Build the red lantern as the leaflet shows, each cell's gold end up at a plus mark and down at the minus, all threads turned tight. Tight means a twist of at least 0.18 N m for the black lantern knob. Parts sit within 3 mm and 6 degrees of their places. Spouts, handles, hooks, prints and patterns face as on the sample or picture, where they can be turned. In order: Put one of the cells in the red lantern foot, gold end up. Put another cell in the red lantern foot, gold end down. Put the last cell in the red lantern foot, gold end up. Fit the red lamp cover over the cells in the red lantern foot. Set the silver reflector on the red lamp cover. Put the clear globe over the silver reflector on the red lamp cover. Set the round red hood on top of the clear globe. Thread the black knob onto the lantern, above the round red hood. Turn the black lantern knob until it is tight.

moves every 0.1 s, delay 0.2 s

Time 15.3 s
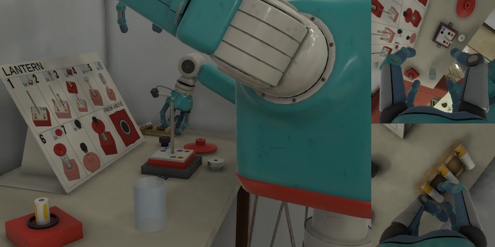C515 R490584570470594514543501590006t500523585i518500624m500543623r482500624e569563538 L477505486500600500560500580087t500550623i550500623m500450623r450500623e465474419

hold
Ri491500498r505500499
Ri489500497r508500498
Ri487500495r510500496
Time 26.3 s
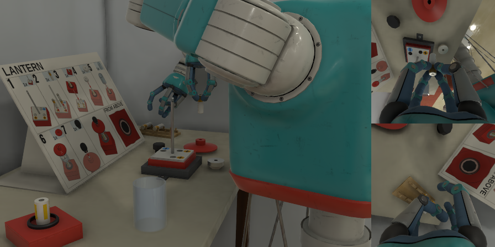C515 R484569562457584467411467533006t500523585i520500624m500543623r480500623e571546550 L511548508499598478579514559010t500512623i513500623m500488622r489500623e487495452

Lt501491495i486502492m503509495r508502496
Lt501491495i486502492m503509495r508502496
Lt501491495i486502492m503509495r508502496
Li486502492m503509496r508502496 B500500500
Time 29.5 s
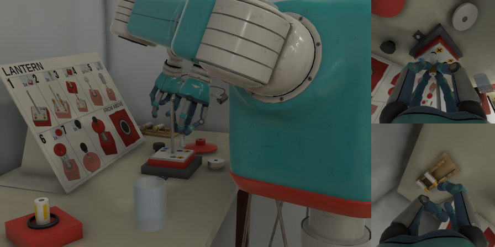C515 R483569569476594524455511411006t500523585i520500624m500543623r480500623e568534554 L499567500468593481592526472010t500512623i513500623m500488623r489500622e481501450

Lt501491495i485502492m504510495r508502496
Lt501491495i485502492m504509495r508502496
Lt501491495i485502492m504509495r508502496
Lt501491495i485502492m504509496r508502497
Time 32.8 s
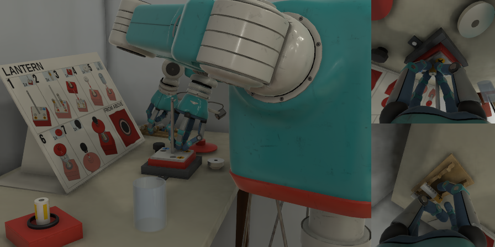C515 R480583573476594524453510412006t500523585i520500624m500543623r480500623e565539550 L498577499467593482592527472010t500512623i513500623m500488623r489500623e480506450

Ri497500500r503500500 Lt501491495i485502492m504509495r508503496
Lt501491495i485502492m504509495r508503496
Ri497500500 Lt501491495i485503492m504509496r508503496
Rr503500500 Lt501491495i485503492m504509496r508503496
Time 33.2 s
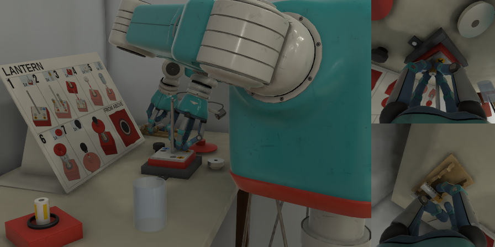C515 R480583573476594524453510412006t500523585i516500623m500543623r483500623e565539550 L498577499467593482592527472010t500512623i513500623m500488622r489500623e480506450

Ri497500500 Lt501491495i485503492m504509496r508503496
Lt501491495i485503492m504509496r508503496
Ri497500500r503500500 Lt501491495i485503492m504509496r508503496
Lt501491495i485503492m504509496r508503496
Ri497500500 Lt501491495i485503492m504509495r508503496
Rr503500500 Lt501491495i485503492m504509495r508503496
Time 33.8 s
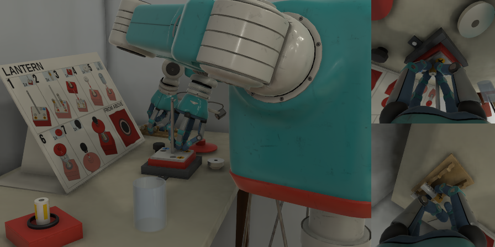C515 R480583573476594524453510412006t500523585i513500624m500543623r486500623e565539550 L498577499467593482592527472010t500512623i513500623m500488623r489500623e480506450

Lt501492495i486502493m503508496r507502496
R501490500 L501498500t500496498i494501497m502504498r503501498
R501478499499501500500i497500500 L501497500t500501500i501500500m500499500r499500500
R502470495495507502500r503500500 L502492500t500502500i502500500m500498500r498500500
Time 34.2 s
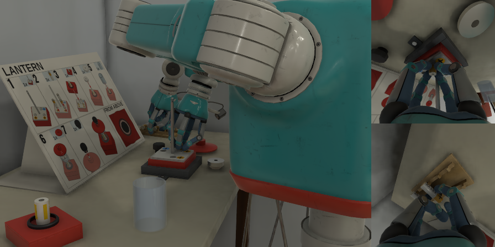C515 R480582574476594524454510412006t500523585i513500624m500543623r487500624e565538551 L498577499467593482592527472011t500512623i513500623m500488623r489500623e480506450

R505469490490515503500 L502486502t500503500i503500500m500497500r497500500
R508475485486522504500i494500497 L506480507t500503500i503500500m500496500r496500500
R510484482483527505500 L511475512t500508500i507500500m500492500r490500500
R511490481482528505500 L512467511502494499500e508491504
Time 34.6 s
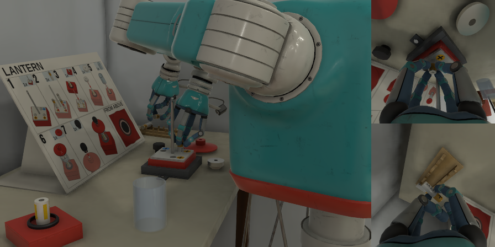C515 R482570569476596516437497422006t500523585i512500625m500543623r487500625e565535552 L499572500467593482592527472017t500515623i516500623m500485623r486500623e481503450

R511491480482529505500 L511458509507486497500
R510491479482529505500 L505453502511479495500
R510492480481529506500 L501452495513474494500
R510491481481528506500 L499457492511471493500
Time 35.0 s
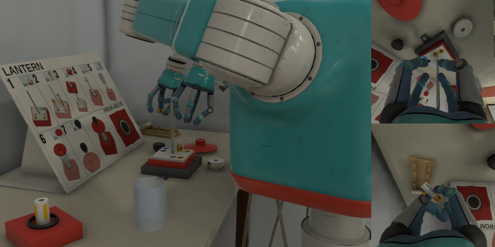C515 R486567561472596502412475459006t500523585i511500624m500543623r486500626e569540552 L503556504474595485596525491030t500522623i522500623m500478623r478500623e482497450

R510491480482528505500 L499465493507469491500m500499500
R510491480482529505500 L499476496503469490500
R511491480481529505500 L499485498499468489500
R511491480481528505500 L499492499496469489500
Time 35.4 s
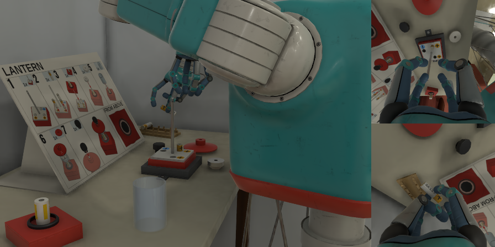C515 R490564552462592490407463506006t500523585i511500624m500543623r486500626e574549551 L503541502492599489592512537031t500522623i522500623m500478623r477500623e474490444

R511491480481528505500 L498496500494470488500
R511491479481529504500 L499498500493470487500
R510491479480528502500e509517491 L499499499493470487500
R510491479478526499500e509509497 L498499499493470488500
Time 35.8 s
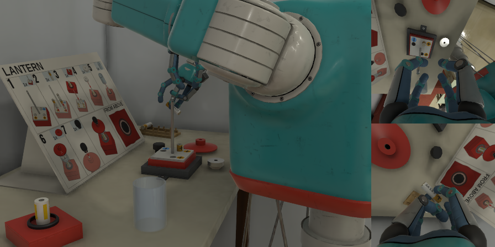C515 R494560544450585483423465553006t500523585i511500624m500543623r486500626e579559546 L503539502517597483568502574031t500522623i522500623m500477623r477500623e472494443

R510491480476524496500e510503502 L499499499493470488500
R510491480474522494500e508501503 L499499500494470487500
R510491480473521492500e508501503 L499499499494471487500
R510491480473521492500e505505498 L499499499493470487500
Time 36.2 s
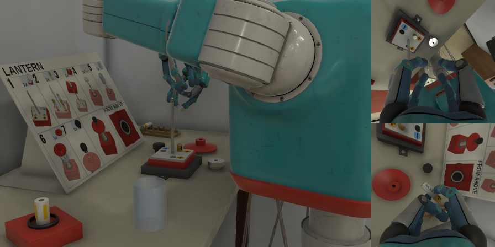C515 R498557535446580473447493585006t500523585i510500624m500543623r486500626e582561546 L503539502542590486529501596031t500522623i522500623m500477623r477500623e466499439

R510491480473521492500e508506498 L499499499493470487500
R511492479473520492500e509508496 L499499499494470487500e480516478
R511491481474520492500e507512492 L500498499494470488500
R510491480473521492500 L500499498493470488500
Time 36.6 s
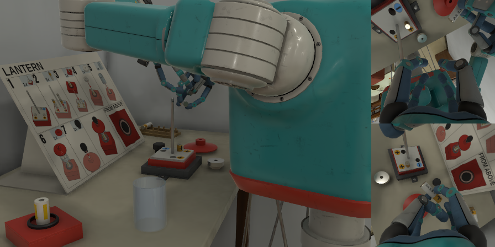C515 R502554526446573459476533591006t500523585i510500624m500543623r486500626e586564545 L502539502561579501486509599031t500522623i522500623m500477623r477500623e458504430

R510491480473520492500 L500499498493470487500
R510491480473520492500 L500498498494470487500
R511492480473520492500 L500498498494470487500
R511492480474520492500 L500497498493471487500
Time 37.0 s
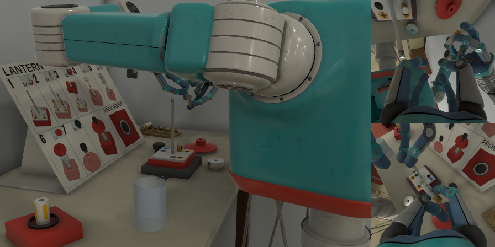C515 R506550518440562450508567573006t500523585i510500624m500543623r486500626e587571538 L502538502570568524448524582031t500522623i522500623m500477623r477500623e450509419

R511491480474520492500 L500494498492471486500
R509492483477517493500 L501487498490474483500
R507494486483513495500 L502479497489478480500
R504496492490508497500 L506488500492485484500
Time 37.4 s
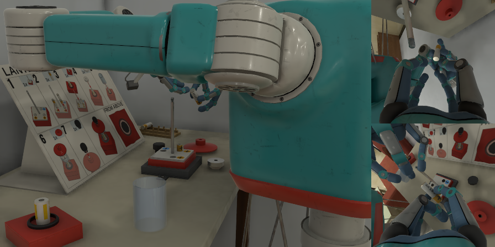C515 R510547510431550447533586538006t500523585i510500624m500543623r486500626e590579529 L502536502569557546428547551031t500522623i522500623m500477623r477500623e446508408

L509506504496493492500
L509512504
R501499500500500500500 L504506502
L501500500500500500500
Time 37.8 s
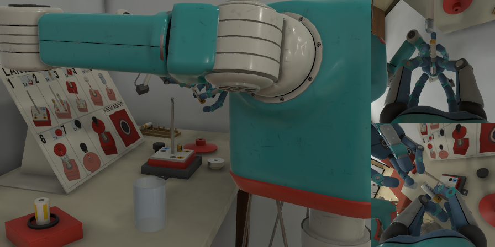C515 R511547508429547448538588528006t500523585i510500624m500543623r486500626e591581526 L505536503570550551430561536031t500522623i522500623m500477623r477500623e445509407

hold
Lt500499500i498500500m500501500r501500500
L499504499502501496500t500496500i495500500m500504500r505500500
L498512499505501490500
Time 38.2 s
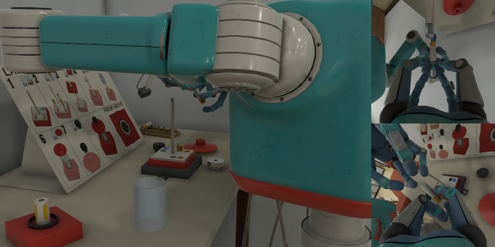C515 R511546508429547448538588528006t500523585i510500624m500543623r486500626e591581526 L505536503570550551430561536031t500522623i522500623m500477623r477500623e445509408

L501516501504501490500t500496500i495500500m500504500r505500500
L506515503502501494500t500496500i495500500m500504500r505500500
L507509503t500496500i495500500m500504500r505500500
L503503501t500496500i495500500m500504500r505500500
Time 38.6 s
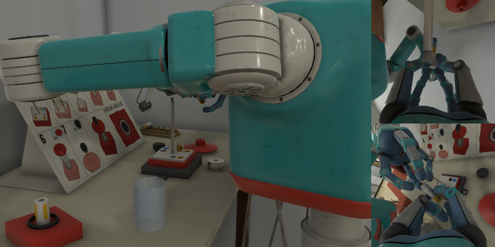C515 R511547508429547448538588528006t500523585i510500624m500543623r486500626e591581526 L505542504576539552438567540022t500517623i517500623m500482623r483500623e446521407

L500500500t500496500i495500500m500504500r505500500
Lt500496500i499500500m500504500r505500500
Ri503500500r497500500 Lt500496500m500505500r501500499
Lt500499499i495500498m500502499r504500498
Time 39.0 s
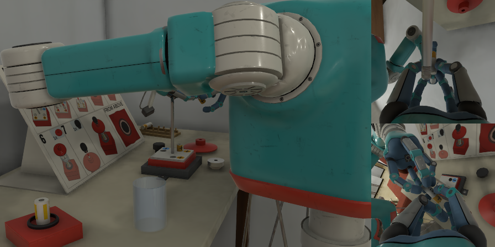C515 R511547508429547448538588528006t500523585i510500624m500543623r486500626e591581526 L506543504576539552438567541014t500513623i514500624m500485623r487500624e446522407

Lt500496497i489500495m500507496r509500495
Ri503500500r497500500 Lt500494496i487500494m500509495r511500495
Rr499500500 Li489500495
Ri503500500r497500500 Lr509500496
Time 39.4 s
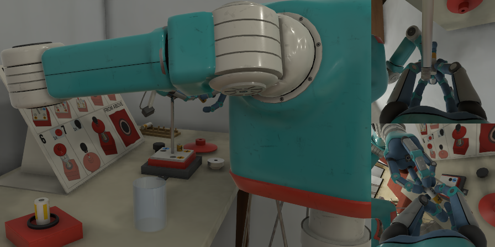C515 R511547508429547448538588528006t500523585i513500624m500543623r483500625e591581526 L506543504576539552438567540011t500512623i512500623m500487623r488500623e446522407

hold
Ri503500500
Rr497500500
Ri503500500
hold
Ri503500500r498500500
hold
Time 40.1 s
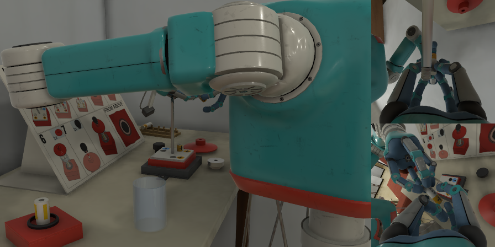C515 R511546508429547448538588528006t500523585i519500624m500543623r479500625e591581526 L506543504576539552438567540011t500512622i512500624m500487622r488500623e446522407

Ri501500499r499500499
R506495504r500500499 L494501495500500501500
R513489511501500500500 L486503490500502502500
R503489518507500499500r501500499 L482488491501508509500
R482494524516500498500r502500499 L482466498501516518500
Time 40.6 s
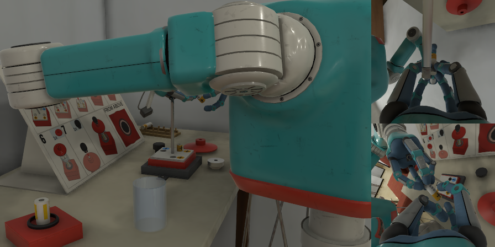C515 R514545510429547448538588528006t500523585i520500623m500543623r478500625e592580528 L503544502576540551438566541011t500512622i512500624m500487622r488500623e445523405

R465500527522500497500 L483451504501521524500i488501494
R456505525525500497500 L485448505501523525500t500494497m501509495r510501495
R455508525526499497500 L486459503501524524500t500493497i487501493r511501495
R458510530526499496500 L486474503500525523500i487501493m501510495r511501495
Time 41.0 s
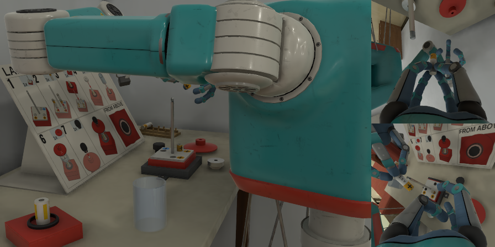C515 R501545521431562464541575552006t500523585i520500623m500543623r480500624e583569539 L495528503572562531434546560011t500512622i512500624m500487622r488500623e448504415

R466514537526499495500 L486498504499527521500t500493496i486501492r512501494
R475517542526498494500 L486521504498527519500t500492496i486501492m501510495r512501494
R484518546525497493500 L487539502497526517500i485501492r513501494
R491518548523497492500 L489547502496524514500i486501492m501511494r513501493
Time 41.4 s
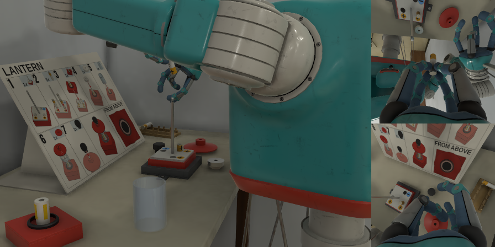C515 R486551537437577489544547577006t500523585i520500623m500543623r480500624e576557546 L489526504556582506451528583010t500511622i512500623m500488622r488500623e459495430

R497520548522497492500 L490551502496523512500i486501492m501511494r513501493
R499520549522497492500 L491552502497523512500i486501492m501511494r512501493
R495520547519496492500 L495551499497520511500
R487521544514494491500 L501549494498517509500t500493496i487501493m501509495r511501494
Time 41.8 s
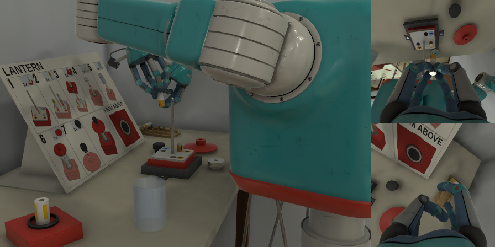C515 R483560559447584513544514589006t500523585i520500623m500543623r480500624e576550551 L483548504538591484477526594010t500511623i512500623m500488622r489500623e468502441

R483518537506496490500 L507540490499511506500t500495497i490501495m501506497r508501496
R484512527498501489500 L512528488i490501495m501506497r508501496
R490505515496503492500 L510513490i489501495m501507497r508501496
L505504495500500500500i489501495m501507497r509501496
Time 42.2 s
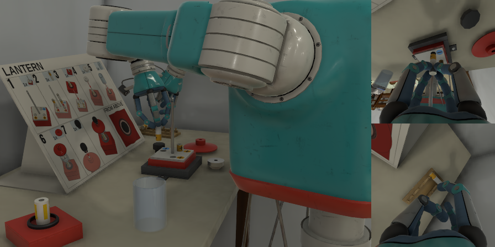C515 R477568575459589519540499592006t500523585i520500623m500543623r480500624e568542551 L485566501526594476491527596011t500512622i512500623m500487622r488500623e468509442

Li489501494m501507497r509501496
Li489501494r508501496
Li489501494r509501496
L502500499501500501500i489501494r509501496
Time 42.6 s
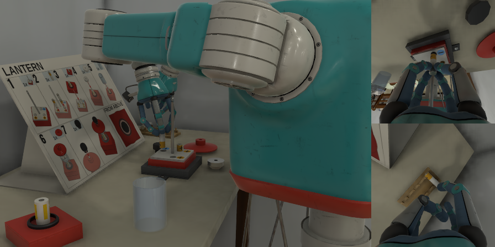C515 R476569576462591518542500591006t500523585i520500623m500543623r480500624e565540550 L486567500526594476491527596011t500512622i512500623m500487622r488500623e467510441

L504502498503500502500i489501494r509501496
L504503498503500502500i489501494r509501496
L503502498i489501495m501507497r509501496
L503502498i489501494m501507497r509501496
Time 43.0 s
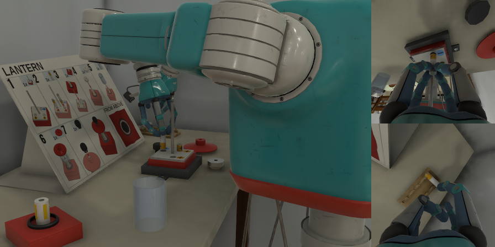C515 R476569576461590518542500591006t500523585i520500623m500543623r480500624e565540550 L487569499524595479491524597011t500512622i512500623m500487622r488500623e466510439

L502502498i489501494m501507497r509501496
L501502499i489501494r508502496
L501504499t500494497i488502494m501508496r510502495
R500499500 Lt500493496i487502493m501510495r511502494
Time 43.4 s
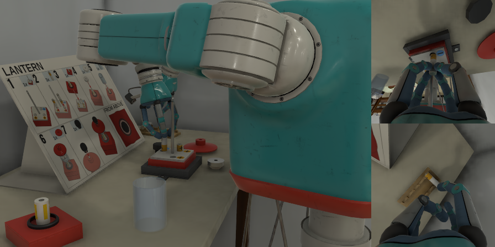C515 R476569576461590518542500591006t500523585i520500623m500543623r480500624e565540550 L488570499524595479491523597011t500511622i512500623m500487622r488500623e466510439

L501503499i486502492m501511494r512502493
Li486502493r512502494
Li486502493m501511495r512502494
Li486502493m501510495r512502494
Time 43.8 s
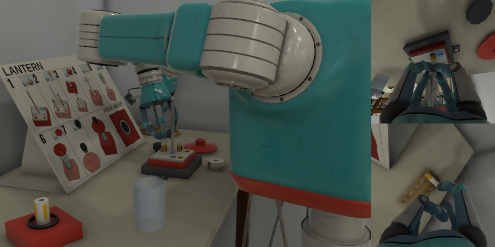C515 R476569576461590518542500591006t500523585i520500623m500543623r480500624e565540550 L488570499524595479490523597010t500511622i511500623m500488622r488500622e466510439

L502501499t500493497i486502493m501510495r512502494
L502499499i486502493m501510495r512502494
L501497499i486502493r512502494
L501495499i486502492r512502494
L501495499i486502492r512502494
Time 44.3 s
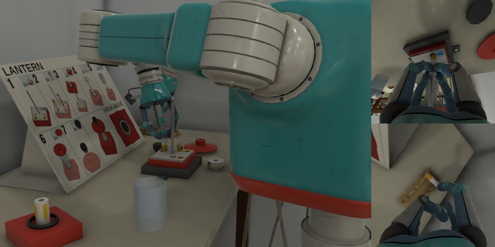C515 R476569576461590518542500591006t500523585i520500623m500543623r480500624e565540550 L488570499524595479491524597010t500511622i511500623m500488622r488500623e466510439

L501496499i486502492m501510495r512502494
Li486502493m501510495r512502494
Li486502493m501510495r512502494
Lt500492496i486502493m501510495r512502494
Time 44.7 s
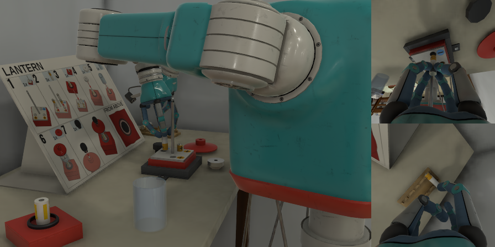C515 R476569576461590518542500591006t500523585i520500623m500543623r480500624e565540550 L488569499524595479491524597010t500511622i511500623m500488622r488500623e466509439

R502490499499500500500 L501490500i486502492m501510495r512502494
R503478497498500501500 L501479501500499500500i486502492m501510495r512502494
R510473485493502504500 L502471510501490498500i486502492r512502494
R521476470486504507500 L503469523503479496500i486502492r512502494
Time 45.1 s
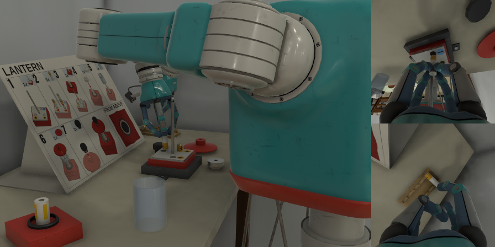C515 R476567576461591517542501591006t500523585i520500623m500543623r480500624e565539550 L488566499524595479491524597010t500511622i511500623m500488622r488500623e466507439

R528481461482505509500 L505471531503472494500i486502492r512502494
R530483457479505510500e530527502 L506473534504468493500i486502492r512502494
R531484455478505510500 L508477527503467491500i486502492r512502494
R532484455478505510500 L511479518503468490500i486502492r512502494
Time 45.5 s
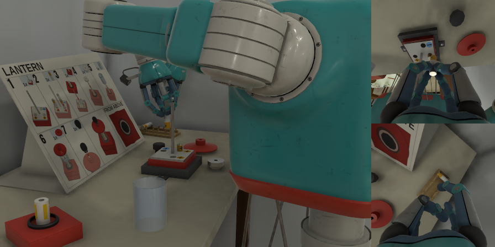C515 R485557563452588501545524586006t500523585i520500623m500543623r480500624e575548552 L489554510535593492462522590010t500511622i511500623m500488622r488500623e469504442

R531485454477505509500 L515483504502468489500i486502492r512502494
R530485454477504508500 L520486491501469487500i486502492r512502494
R531485454477503507500 L523489481500470485500i486502492r512502494
R531485454476502507500 L526490475499470484500i486502492r512502494
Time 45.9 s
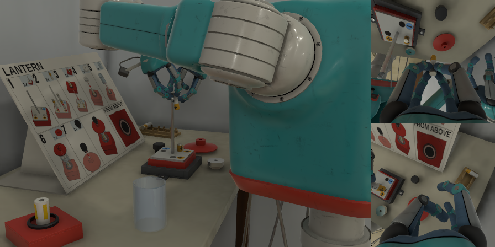C515 R498551544440577478545555570006t500523585i520500623m500543623r480500624e585561548 L495546516547587515428528564010t500511622i511500623m500488622r488500623e461503434

R531485455476502506500 L524492476499475486500i486502492r512502494
R530485456476502505500 L519494480499481489500i486502492r512502494
R526487462480502505500 L511497488499489493500i486502492r512502494
R520490471484501504500 L505498495i486502492r512502494
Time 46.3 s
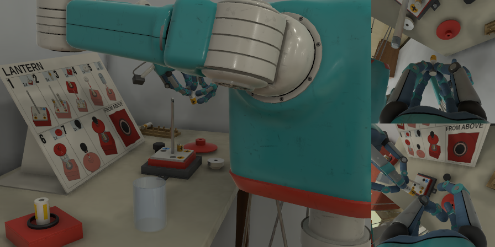C515 R511545524432559457541579545006t500523585i520500623m500543623r480500624e592573538 L505543507554576535416545532010t500511622i511500623m500488622r488500623e451502420

R512494482490500502500 L502499499500499499500i486502492r512502494
R505497493 Li486502492r512502494
Li486502492r512502494
Li486502492r512502494
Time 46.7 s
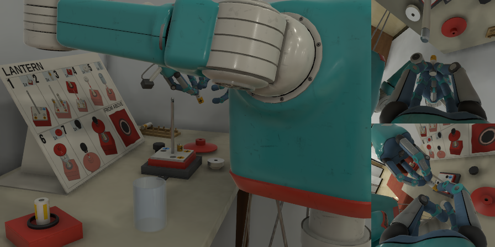C515 R518542513429547448538588527006t500523585i520500623m500543623r480500624e594578531 L507542506555574539417549526010t500511622i511500623m500488622r488500623e450502418

Li486502492r512502494
Li486502492r512502494
R499499499 Li486502492r512502494
R497501497 Li486502492r512502494
R494503494 Li486502492r512502494
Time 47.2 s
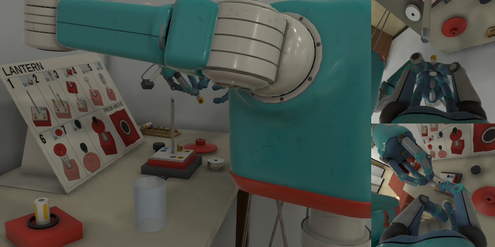C515 R518542513429547448538588528006t500523585i520500623m500543623r480500624e594578532 L507542506555574539417549526010t500511622i511500623m500488622r488500623e450502418

R493505493 Li486502492r512502494
R492505493 Li486502492r512502494
R493504494 Li486502492r512502494
R493504493 Li486502492r512502494
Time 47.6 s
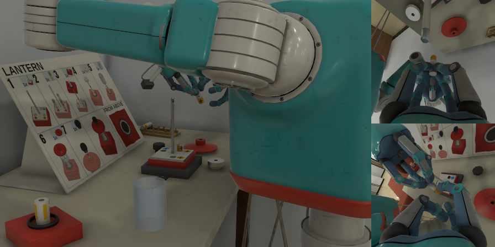C515 R515544511429547448538588527006t500523585i520500623m500543623r480500624e593579530 L507542506555574539417549526010t500511622i511500623m500488622r488500623e450502418

R493504493 Li486502492r512502494
R494504494 Lt500492495i486502492r512502494
R497502497 Li486502492r512503494
Li486502492r512503494
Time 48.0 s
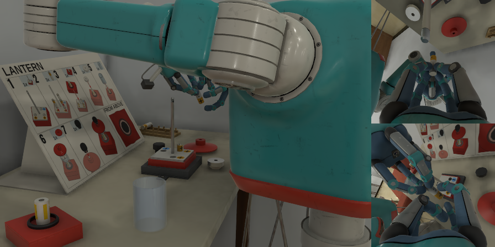C515 R512546508429547448538588528006t500523585i520500623m500543623r480500624e592580528 L507542506555574539417549526010t500511622i511500623m500488622r488500623e450502418

Li486502492r512503494
Lt500492496i486502492r512503494
Ri498500500r503500500 Li486502492r512503494
Li486502492r512503494
Ri498500500 Li486503492r512503494
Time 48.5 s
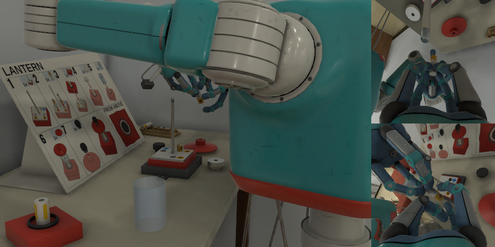C515 R511547508429547448538588528006t500523585i520500623m500543623r480500624e592580527 L507542506555574539417549526010t500511622i511500623m500488622r488500623e450502418

Ri497500500r503500500 Li486503492r512503494
Li486503492r512503494
Rr503500500 Li486503492r512503494
Ri497500500 Li486503492r512503494
Rr503500500 Li486503492r512503494
Li486503492r512503494
Ri497500500r503500500 Li486503492r512503494
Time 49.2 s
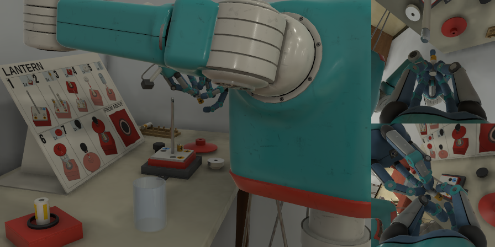C515 R511547508429547448538588528006t500523585i515500623m500543623r485500624e592580527 L507542506555574539417549526010t500511622i511500623m500488622r488500623e450502418

Li486503492r512503494
Rr503500500 Li486503492r512503494
Ri497500500r503500500 Li486503492r512503494
Li486503492r512503494
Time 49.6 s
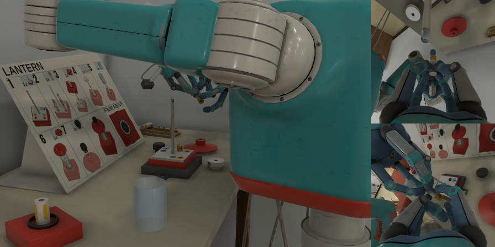C515 R511547508429547448538588528006t500523585i514500624m500543623r488500624e592580527 L507542505555574538417549526010t500511622i511500623m500488622r488500623e450502418

R500498499r504500499 Li486503492r512503494
R500497499i497500500r505500498 Li486503492r512503494
Rr506500497 Li486503492r512503494
Li486503492r512503494
